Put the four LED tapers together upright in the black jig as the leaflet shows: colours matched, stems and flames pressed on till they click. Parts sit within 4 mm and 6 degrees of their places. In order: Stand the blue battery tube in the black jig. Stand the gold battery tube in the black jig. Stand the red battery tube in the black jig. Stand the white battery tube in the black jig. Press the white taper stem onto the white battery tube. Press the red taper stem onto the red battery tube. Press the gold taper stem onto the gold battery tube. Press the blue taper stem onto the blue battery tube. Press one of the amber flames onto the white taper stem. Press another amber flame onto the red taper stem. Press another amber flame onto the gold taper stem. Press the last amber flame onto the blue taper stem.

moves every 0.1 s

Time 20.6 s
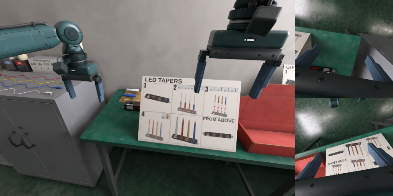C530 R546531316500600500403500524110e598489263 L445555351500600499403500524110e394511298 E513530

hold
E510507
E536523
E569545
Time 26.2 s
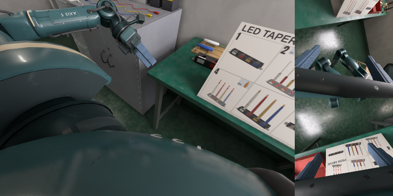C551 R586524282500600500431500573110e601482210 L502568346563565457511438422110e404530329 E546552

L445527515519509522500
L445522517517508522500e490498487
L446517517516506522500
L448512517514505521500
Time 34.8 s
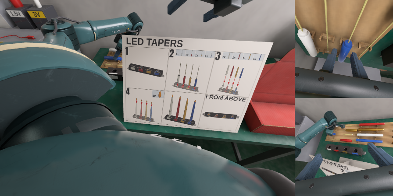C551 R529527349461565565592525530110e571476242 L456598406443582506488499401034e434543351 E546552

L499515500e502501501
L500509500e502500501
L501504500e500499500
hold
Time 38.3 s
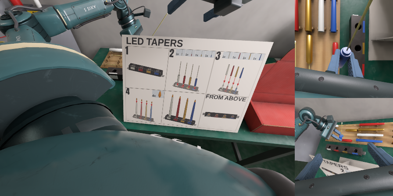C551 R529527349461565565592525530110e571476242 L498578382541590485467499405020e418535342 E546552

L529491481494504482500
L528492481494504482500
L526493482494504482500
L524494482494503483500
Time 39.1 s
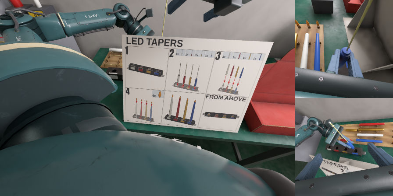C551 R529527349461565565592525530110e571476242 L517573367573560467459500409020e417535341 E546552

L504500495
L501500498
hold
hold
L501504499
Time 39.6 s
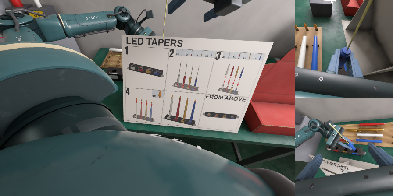C551 R529527349461565565592525530110e571476242 L518573366574558466458500409020e417535341 E546552

L502510498500501500500
L502517498
L501521500499500500500
L500523500
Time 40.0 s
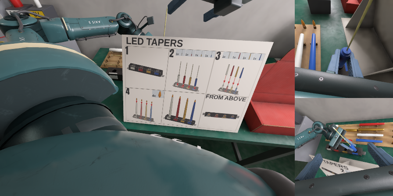C551 R529527349461565565592525530110e571476242 L519579366574557465458499409020e418536342 E546552

L500523500
L500519500
L500514500
L500508500
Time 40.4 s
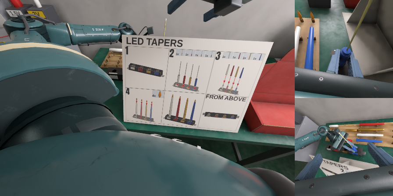C551 R529527349461565565592525530110e571476242 L519587366574557465458499409020e419538342 E546552

hold
hold
L500501500500500500515
hold
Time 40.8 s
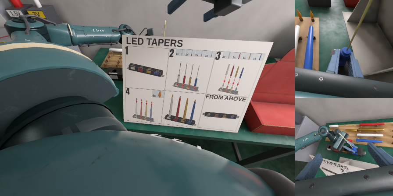C551 R529527349461565565592525530110e571476242 L519588365574557465458499409025e419538342 E546552

hold
hold
hold
L500499500
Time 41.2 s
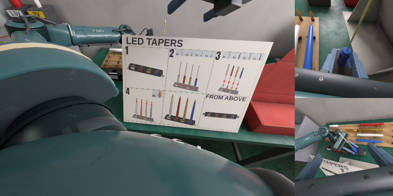C551 R529527349461565565592525530110e571476242 L519588365574557465458499409035e419538342 E546552

hold
hold
hold
L495499502
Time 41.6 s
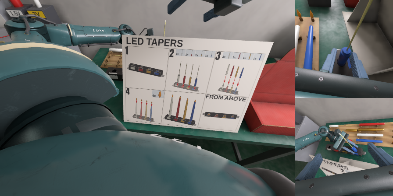C551 R529527349461565565592525530110e571476242 L519587365574557465458499409035e419538342 E546552

L490497505
L485496507
L483496508500499500500
L486497509500496502500
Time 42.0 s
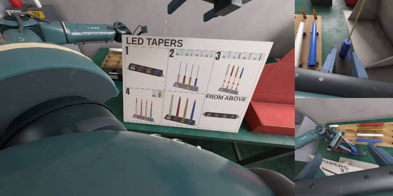C551 R529527349461565565592525530110e571476242 L513586368574557465458499409035e416536341 E546552

L490499511500492504500
L493500513499486507500
L493501515498481509500
L494501515498479509500
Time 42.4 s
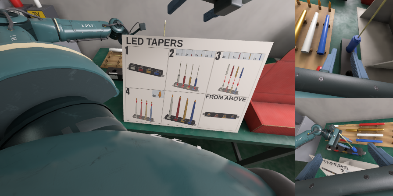C551 R529527349461565565592525530110e571476242 L509586374574565481480494402035e413533338 E546552

L495501514498478510500
L496501513497477510500
L495502513496476510500
L495502513495476509500
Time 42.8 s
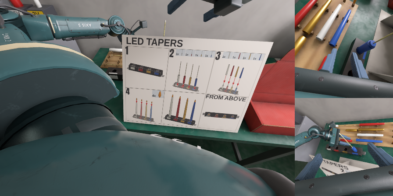C551 R529527349461565565592525530110e571476242 L508587380566575502514490402035e411531336 E546552

L495502513495477509500
L496501513494477508500
L496502512493476508500
L495502511492476508500
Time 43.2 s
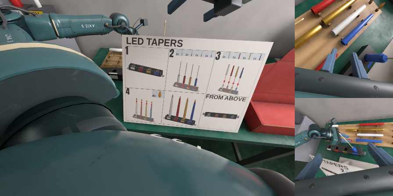C551 R529527349461565565592525530110e571476242 L506587385553583515547485413035e413532338 E546552

L495502511492476507500
L495502512492477506500
L495501511492477506500
L495501510491476505500
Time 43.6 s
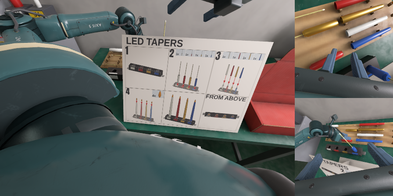C551 R529527349461565565592525530110e571476242 L504588390539590521575482436035e416535341 E546552

L495502510491476505500e513506511
L495502510490477504500e513504510
L496501509490477504500
L495502508490476503500
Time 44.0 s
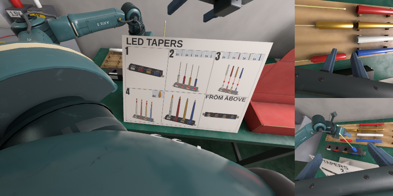C551 R529527349461565565592525530110e571476242 L502589394526595519593481467035e422538345 E546552

L496502508491476503500
L496501508490477502500
L496501508490477502500
L496501508490477501500
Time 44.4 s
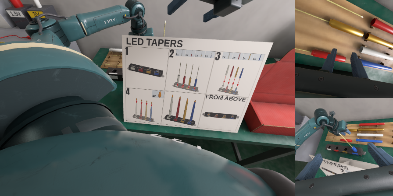C551 R529527349461565565592525530110e571476242 L500589397517598513598482504035e428540348 E546552

L497501508490477500500
L497501507490477500500
L497501507490477500500
L497500507490477499500
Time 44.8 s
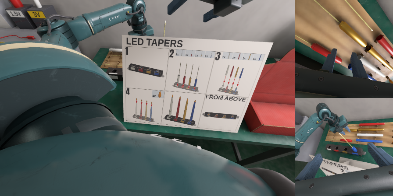C551 R529527349461565565592525530110e571476242 L499590400515599504593485534035e433542350 E546552

L497500507491477498500
L498500507491477497500
L499500507491476496500
L498500507491477496500
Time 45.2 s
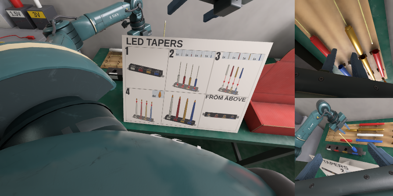C551 R529527349461565565592525530110e571476242 L498590404519598496572489569035e436543351 E546552

L498501507491477495500
L499500507492477494500
L500500508492477494500
L499499509493477494500
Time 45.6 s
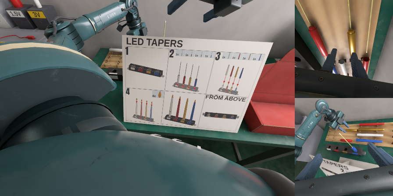C551 R529527349461565565592525530110e571476242 L498590407529595492544494590035e436543352 E546552

L499500509493477493500
L498500510494479493500
L499500510495483494500
L499500509497488496500
